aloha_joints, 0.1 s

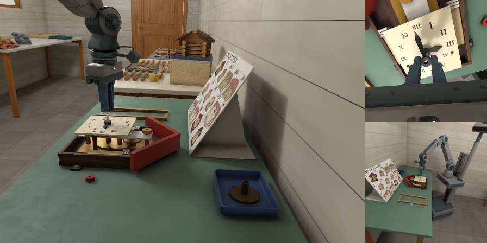R joints 19 29 34 105 -20 52 -116, 543 65 953, 0 0 -100, -65 -76 0, 17. Torso joints 496. Base. Camera 414 -680 1186, 41 84 -35, 91 -42 5
[0.324, 0.505, 0.590, 1.836, -0.343, 0.903, -2.017, 0.16, 0.496, 0.000, 0.000, 0.000]

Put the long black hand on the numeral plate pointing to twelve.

[0.317, 0.518, 0.582, 1.843, -0.353, 0.885, -2.007, 0.00, 0.496, 0.000, 0.000, 0.000]
